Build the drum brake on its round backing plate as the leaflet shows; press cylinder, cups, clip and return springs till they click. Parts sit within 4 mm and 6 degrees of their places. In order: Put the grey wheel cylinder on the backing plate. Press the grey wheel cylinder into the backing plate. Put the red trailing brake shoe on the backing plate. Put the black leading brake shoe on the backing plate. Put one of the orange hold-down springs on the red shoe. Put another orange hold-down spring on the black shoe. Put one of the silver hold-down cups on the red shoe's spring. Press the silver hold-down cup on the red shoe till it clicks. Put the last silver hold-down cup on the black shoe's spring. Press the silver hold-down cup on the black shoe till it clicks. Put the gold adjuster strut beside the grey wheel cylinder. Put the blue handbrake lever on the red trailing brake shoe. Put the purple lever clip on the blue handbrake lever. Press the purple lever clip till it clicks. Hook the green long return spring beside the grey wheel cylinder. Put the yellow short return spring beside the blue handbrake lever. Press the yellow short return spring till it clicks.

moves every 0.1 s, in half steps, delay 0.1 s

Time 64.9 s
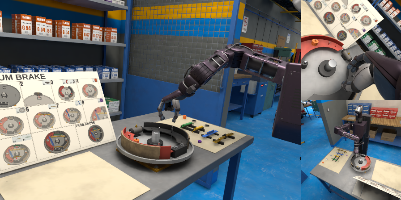C512 R522562461500600500409500542032t513517605i520561605m505562605r492533555l482532550e587500499

hold
hold
hold
hold
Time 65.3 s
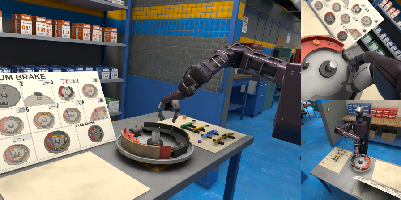C512 R522562460500600500409500542032t513517605i520561605m505562605r492533555l482532550e588500499

hold
R507502520
R515506547500502500500
R525508577500504500500
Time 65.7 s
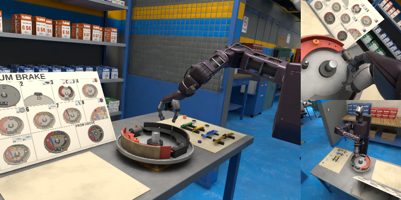C512 R523562461500600500409500542032t513517605i520561605m505562605r492533555l482532550e589500500

R531510594500506500500
R533512604500508500500e569506554
R533514606500508500500e571504548
R534512607500508500500
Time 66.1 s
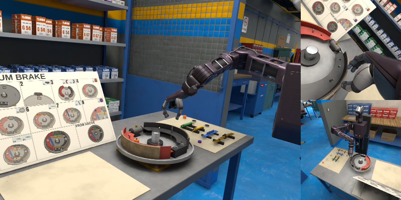C512 R528565479500600500411500545032t513517605i520561605m505562605r492533555l482532550e600502511

R534512607501510498500
R533512604501510498500
R531512605502510501500e560512527
R531512603502510501500e556508521
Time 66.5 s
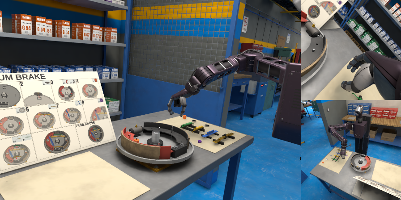C512 R535567502500600499414501551032t513517605i520561605m505562605r492533555l482532550e614505519

R533510606502510501500e553508517
R533510604500510500500
R533510604500510500500
R531512603500510500500
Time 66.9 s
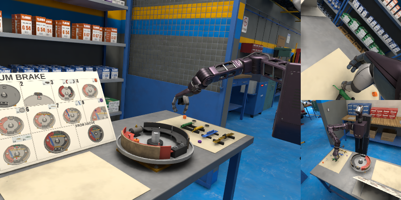C512 R542570524500600499418500557032t513517605i520561605m505562605r492533555l482532550e626507523

R533512606503510499500
R533512606503510499500e522512505
R533510604502510501500e514510503
R531510603502508501500
